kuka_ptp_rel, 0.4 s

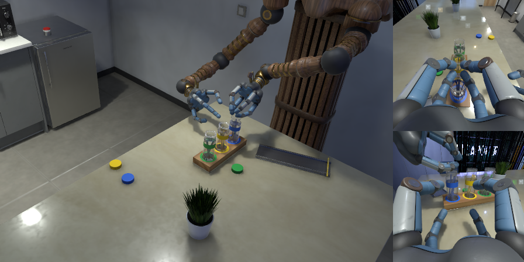R joints 84 37 -92 96 125 -62 49, 645 -175 129, 28 96 0, 68 -20 -70, 97, tips 0 -58 179, 59 0 179, 0 58 179, -59 -1 179. L joints 14 98 -121 127 20 -99 -98, 676 -19 213, 92 3 -40, 30 -70 65, 19, tips 0 19 177, 19 -1 177, 1 -19 178, -19 1 177. Torso joints 517. Base. Camera 1910 758 1123, -63 -51 -58, -66 75 6

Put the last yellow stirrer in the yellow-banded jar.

R: GRIP(97.7)
L: GRIP(24.9)
L: SET_thumb({thumb_x 0.0, thumb_y 2.2, thumb_z 1.1})
L: SET_index({index_x 2.6, index_y 0.8, index_z 1.5})
L: SET_middle({middle_x -0.9, middle_y -1.5, middle_z 0.8})
L: SET_ring({ring_x -2.9, ring_y -0.9, ring_z 1.5})
